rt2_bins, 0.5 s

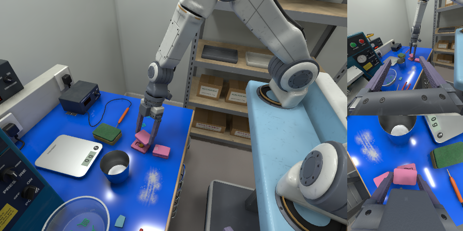R 703 -30 820, 15 31 -94, 86 -51 -3, 65. L 494 327 1081, 57 -79 -23, -82 -55 -13, 80. Camera 533 380 1344, 12 -72 -69, -97 -23 7

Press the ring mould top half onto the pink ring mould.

0 136 136 116 125 123 174 79 128 128 128 128 128 128 0
